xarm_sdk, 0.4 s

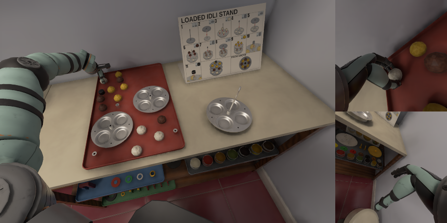R 303 -408 73, -7 6 -100, 100 -2 -7, 81, tips 13 -10 103, 18 89 104, 3 90 105. L 610 632 21, 0 0 -100, -69 -72 0, 32, tips 13 -16 104, 20 -60 106, 5 -61 105. Base. Head 22 41. Camera 178 31 507, 54 28 -79, 36 -93 -8
right.set_servo_cartesian([303.3, -408.0, 72.6, -176.0, -3.6, 88.7])
right.set_gripper_position(850)
right.move_thumb(12.6, -10.3, 103.3)
right.move_index(17.8, 89.0, 104.3)
right.move_middle(3.4, 89.6, 105.3)
left.set_servo_cartesian([609.6, 632.2, 20.8, 179.8, -0.2, -43.9])
left.set_gripper_position(336)
left.move_thumb(12.6, -16.4, 104.4)
left.move_index(20.4, -60.4, 105.6)
left.move_middle(5.5, -61.3, 105.0)
base.move(0.0, 0.0, 0.0)
head.move(21.8, 41.2)

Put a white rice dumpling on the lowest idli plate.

right.set_servo_cartesian([303.4, -407.8, 72.7, -176.0, -3.7, 88.7])
left.set_servo_cartesian([609.9, 632.4, 25.1, 179.8, -0.2, -43.9])
left.set_gripper_position(162)
left.move_thumb(13.4, -23.8, 103.4)
left.move_index(19.2, -56.4, 104.6)
left.move_middle(5.5, -57.8, 104.3)
base.move(0.0, -0.1, 0.0)
